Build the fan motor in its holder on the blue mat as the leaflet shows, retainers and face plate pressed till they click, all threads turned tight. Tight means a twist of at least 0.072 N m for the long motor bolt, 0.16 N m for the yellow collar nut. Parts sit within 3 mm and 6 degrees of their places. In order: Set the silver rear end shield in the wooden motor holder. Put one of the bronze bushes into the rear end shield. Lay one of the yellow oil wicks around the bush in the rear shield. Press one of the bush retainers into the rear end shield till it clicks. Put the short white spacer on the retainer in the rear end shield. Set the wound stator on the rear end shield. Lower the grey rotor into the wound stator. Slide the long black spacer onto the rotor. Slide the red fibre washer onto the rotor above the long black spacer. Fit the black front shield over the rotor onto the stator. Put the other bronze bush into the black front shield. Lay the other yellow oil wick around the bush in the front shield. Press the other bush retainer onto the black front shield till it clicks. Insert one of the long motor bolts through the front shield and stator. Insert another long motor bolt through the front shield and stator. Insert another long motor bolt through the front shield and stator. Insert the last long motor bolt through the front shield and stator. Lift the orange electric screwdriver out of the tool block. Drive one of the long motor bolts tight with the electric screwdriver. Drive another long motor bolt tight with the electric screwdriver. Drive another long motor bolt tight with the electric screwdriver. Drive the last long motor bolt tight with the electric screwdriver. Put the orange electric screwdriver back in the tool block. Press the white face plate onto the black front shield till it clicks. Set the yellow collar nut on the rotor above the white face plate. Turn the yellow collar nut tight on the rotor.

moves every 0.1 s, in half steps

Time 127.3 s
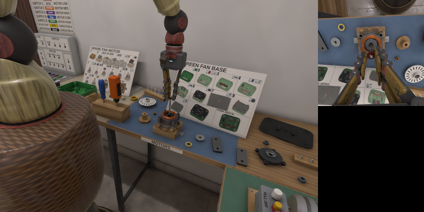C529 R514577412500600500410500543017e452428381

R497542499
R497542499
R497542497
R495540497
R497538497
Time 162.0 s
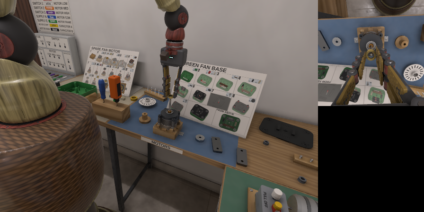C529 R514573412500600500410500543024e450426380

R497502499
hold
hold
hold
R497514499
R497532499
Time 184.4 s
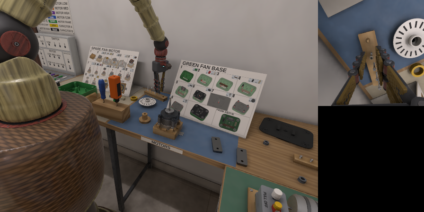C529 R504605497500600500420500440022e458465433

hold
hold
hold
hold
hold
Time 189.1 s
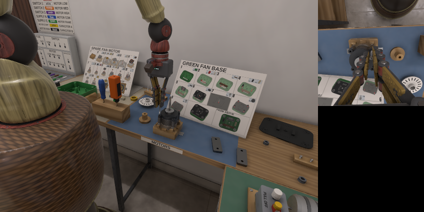C529 R502582407502600499410503543007e447427379

hold
hold
hold
R497498499
R497504499
R497508499
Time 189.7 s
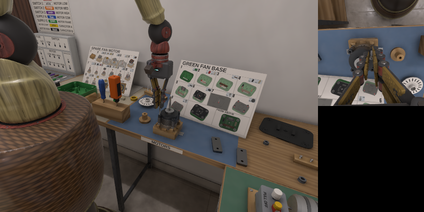C529 R502583407502600499410503543007e448428380

R497510499
R497508499
R497508499
R497508499
R497508499
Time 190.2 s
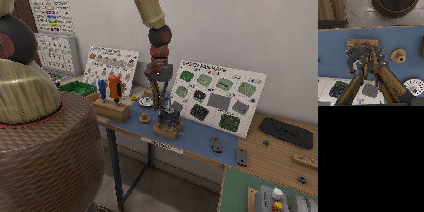C529 R502586407502600499410503543007e450429381

R497508499
R497508499
R497508499
R497508499
R497508499
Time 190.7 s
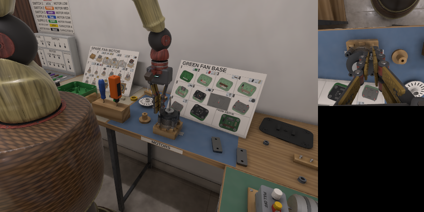C529 R502589407502600499410503543007e452431382

R497510499
R496510499
R496510499
R497506499
hold
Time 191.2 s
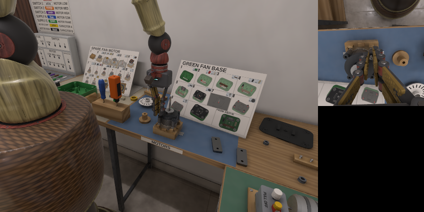C529 R502592407502600499410503543007e453433383

hold
hold
R497496499502500499509
R497494499
hold
hold
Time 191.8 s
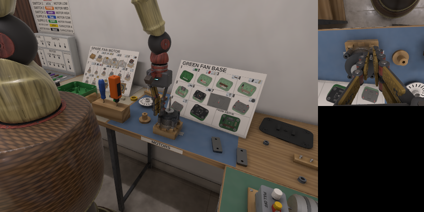C529 R502592407503600500410502543011e453432382

hold
hold
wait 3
R497478509500494500504
R495460525500488500500
R495460561500478500500
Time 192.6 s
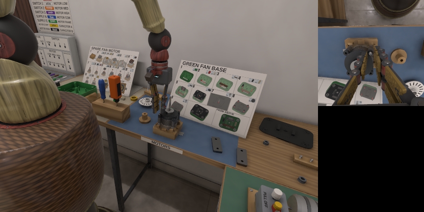C529 R502588409503600500408503540017e451430382

R491478589500470500500
R494496611500464500500
R496506615501462502500
R495512613501462502500
R494514611503462501500
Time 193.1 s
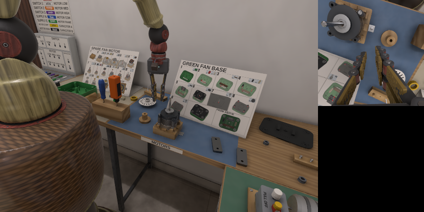C529 R501587436502600499401502511021e451434395

R492516612503462501500
R493516614503462501500
R493516614503464501500
R493516614503464501500
R493516614502462499500
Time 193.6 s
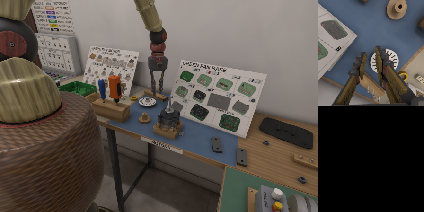C529 R499592462501600499402501482021e453444412

R495516613502462499500
R492516612503464501500
R494514609503464501500
R494514599503468501500
R496512583502472499500
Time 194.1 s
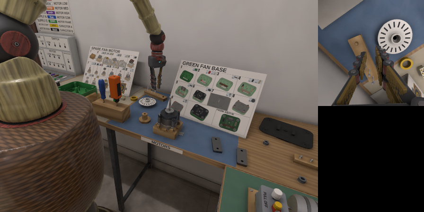C529 R498597493500600499414500449021e454456428

R496508564502478499500
R496504546502484499500
R497500524
R500498506
hold
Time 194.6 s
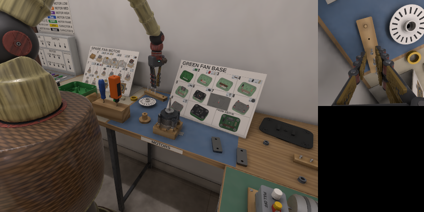C529 R497599503500600499420500440021e453462434

hold
hold
hold
R497508497
R496518495
R496524495
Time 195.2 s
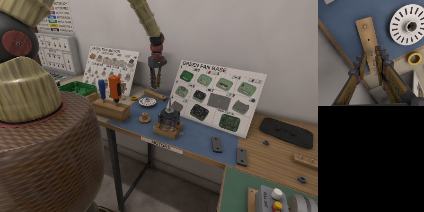C529 R497601503500600500420500440021e454463435

R499520498
R499512498
R499506496
hold
hold
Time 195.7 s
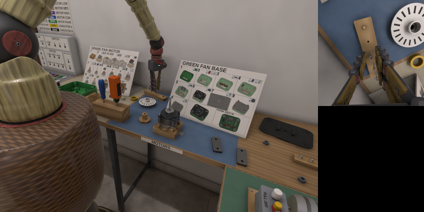C529 R497605503500600500420500440021e454465435

R499496498500498500486
hold
hold
hold
hold
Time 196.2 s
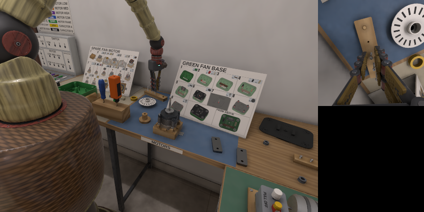C529 R497605503500600500421500439013e455465435

hold
R497498499502500499497
hold
R499496498500500500497
hold
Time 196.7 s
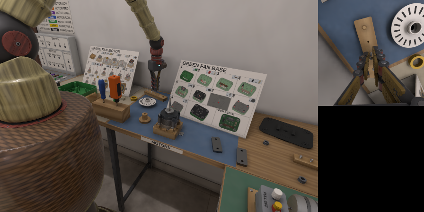C529 R497605503500600500421500439008e454465435

hold
hold
hold
R497492499
R497488499
R497482499
